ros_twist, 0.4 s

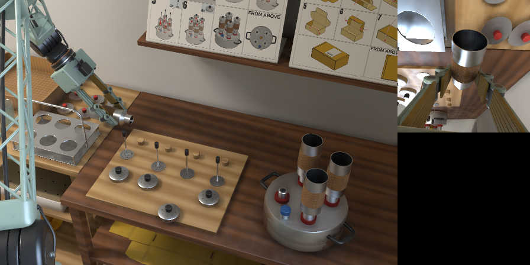R 801 213 72, 7 -62 -78, 99 -3 11, 55. Camera -392 -537 1145, 72 27 -64, 34 -94 0

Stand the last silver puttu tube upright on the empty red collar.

twist: {linear: {x: -0.003, y: 0.001, z: 0.026}, angular: {x: 0.01, y: -0.01, z: 0.01}}
gripper: {position: 0.042}
